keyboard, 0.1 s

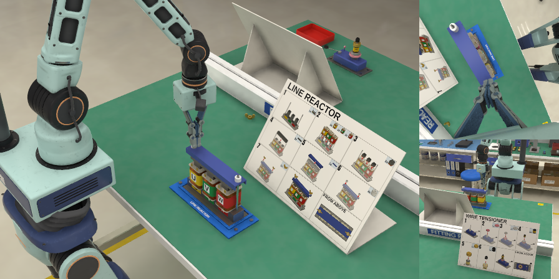R -34 980 1285, 0 100 0, -89 0 -45, 0. Base. Camera 1165, 0 61 80, 100 0 0

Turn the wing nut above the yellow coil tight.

> a7 w7 q3
